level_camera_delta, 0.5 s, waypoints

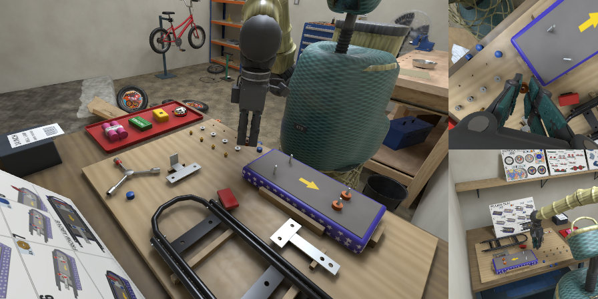R 75 308 516, 0 100 0, -15 0 -99, 15. Camera 415, 3 56 83, 100 -5 0

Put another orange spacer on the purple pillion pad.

R578486475500500499498
